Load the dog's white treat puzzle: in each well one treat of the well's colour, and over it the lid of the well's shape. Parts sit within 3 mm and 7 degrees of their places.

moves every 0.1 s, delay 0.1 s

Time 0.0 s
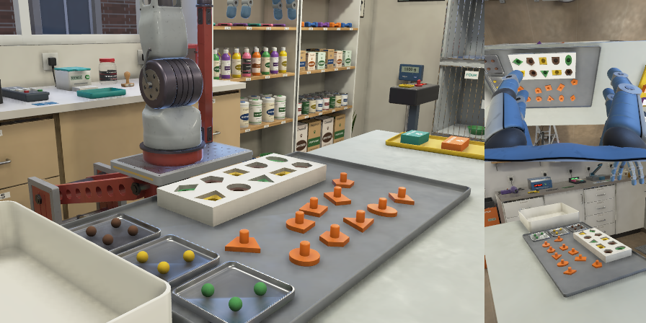C516 R510491507500600500567500574126t518426647i518574647m482574647r482426647e445429574

hold
R500500500502507502500t500504500i500496500m500496500r500504500
R500500500505519504500t500507500i500493500m500493500r500507500
R501500499507527505500t500510500i500490500m500490500r500510500
R501500499508529505500t500510500i500490500m500490500r500510500
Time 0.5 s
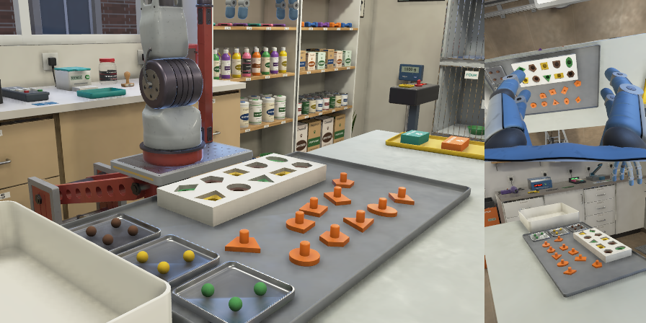C516 R510491507496600506582500557118t518433647i518567647m482567647r482433647e448428571

R500500498509529505500t500509500i500490500m500490500r500510500
R500501498509530504500t500507500i500489500m500489500r500511500
R500501498509530503500t500505500i500489500m500489500r500511500
R499500499510529501500t500505500i500489500m500489500r500511500
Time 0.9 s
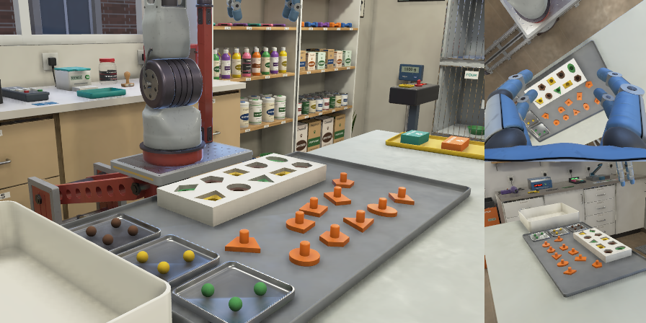C516 R510491506496598521598500517095t518443647i518554647m482554647r482446647e453428566

R499500499510529500500t500506500i500489500m500489500r500511500
R499500499510529499500t500507500i500489500m500489500r500511500
R499500499507522499500t500508500i500489500m500489500r500511500
R499500500t500509500i500489500m500489500r500511500
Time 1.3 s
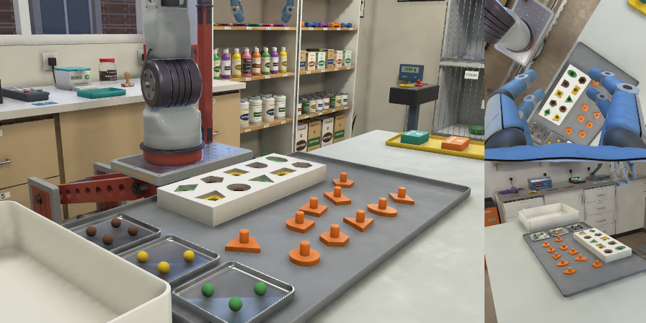C516 R510491506507594533598500479074t518451647i518541647m482541647r482459647e454428565

R500500501501502500500t500509500i500488500m500488500r500512500
Rt500509500i500488500m500488500r500512500
Rt500509500i500488500m500488500r500512500
Rt500509500i500488500m500488500r500512500 B500496500
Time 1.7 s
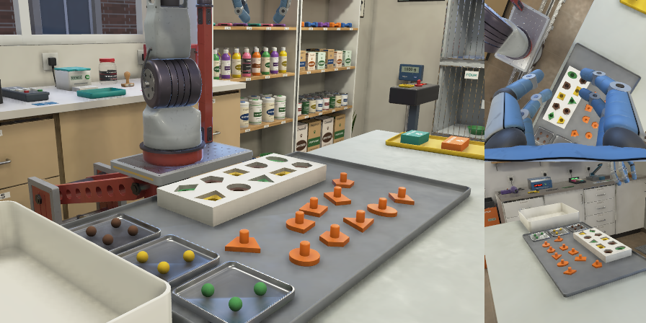C516 R510491507508594534597500477050t518462647i518528647m482528647r482472647e454428565

Rt500510500i500494500m500494500r500506500 B500486500
Rt500511500i500495500m500495500r500505500 B500472500
Rt500511499 B500458500
Rt500504499i500492498m500492498r500508498 B500448499
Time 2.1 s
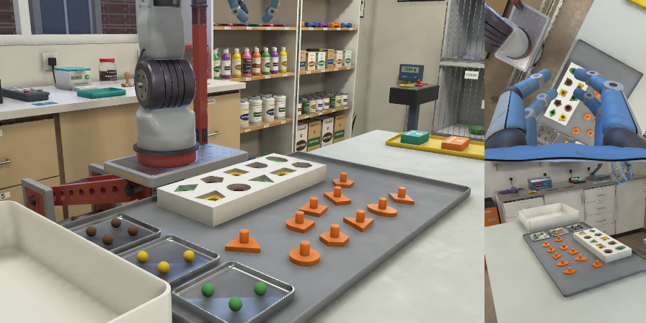C516 R503491499508594533597500477029t518475647i518520647m482520647r482480647e447428557

Rt500513496i500479492m500479492r500521492 B501440499
Rt500503500i500501500m500501500r500499500 B501436499
Rt500505499i500497499m500497499r500503499 B500436500
Rt500497502i500512504m500512504r500488504 B500440500
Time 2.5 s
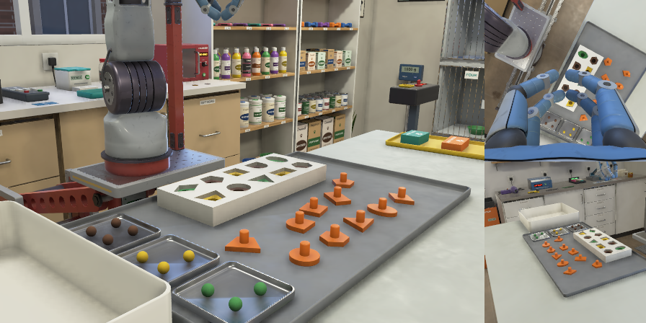C516 R486491480508594534597500477015t518482645i518513645m482513645r482487645e430428538

Rm500507502 B501446500
B501456500
B500468500
Ri500501500r500499500 B500482500
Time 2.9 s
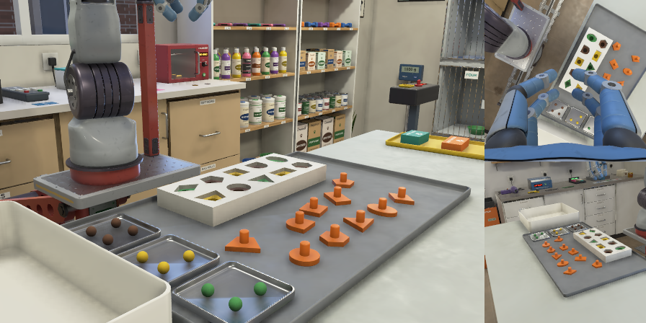C516 R473491465508594534597500477023t518480647i518519647m482519647r482481647e417428523

hold
hold
R500500500
hold
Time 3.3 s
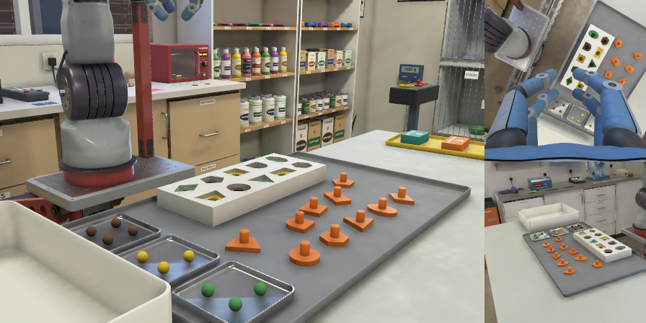C516 R472491464508594534597500477023t518480647i518520647m482519647r482480647e417428522

hold
R501503493
R503507483
R507513470
R509518460
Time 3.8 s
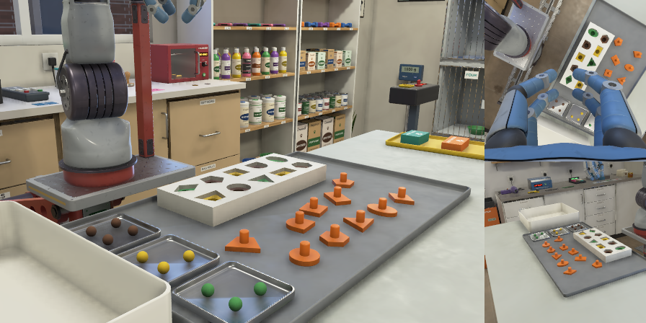C516 R473493459508594534597500477023t518480647i518520647m482519647r482480647e420428517

R510522454
R509522453
R510523453
R510524454
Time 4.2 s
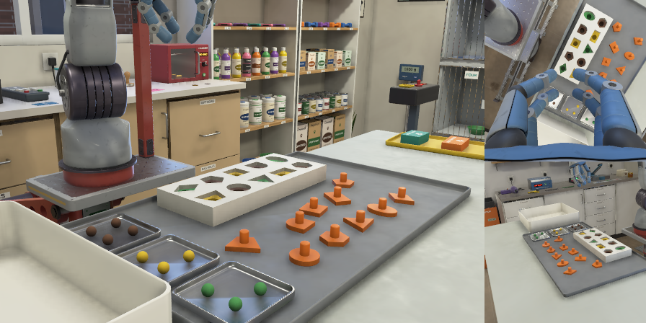C516 R477501440508594534597500477023t518480647i518520647m482519647r482480647e429431499

R510525455
R509525455
R509527455
R509528456
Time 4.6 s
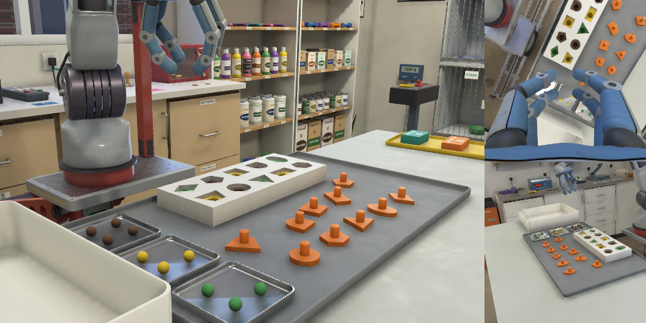C516 R481512421508594534597500477023t518480647i518520647m482519647r482480647e436438481

R509530457
R509530458
R509532460
R508535462
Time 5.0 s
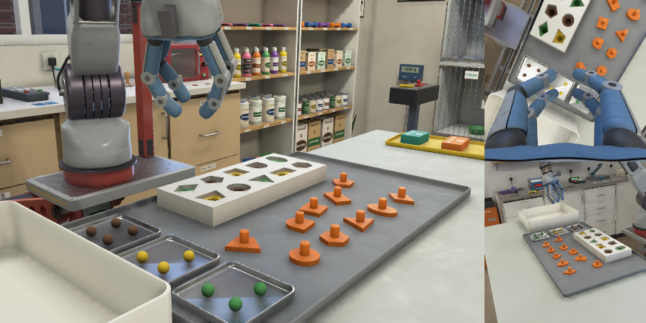C516 R485524403508594534597500477023t518480647i518520647m482519647r482480647e442449464

R508538464
R507540466
R506542470
R505545475
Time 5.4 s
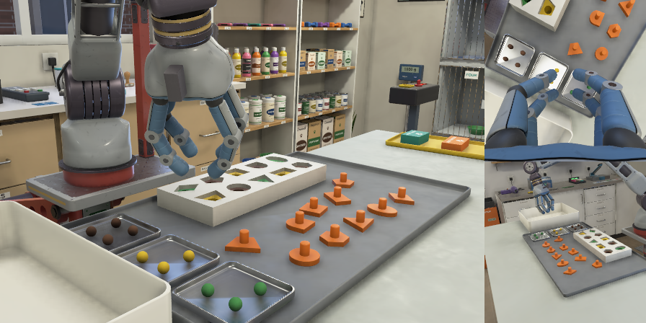C516 R488540389508594534597500477023t518480647i518520647m482519647r482480647e447462450

R504548483
R502547490
R501537495
R500525498
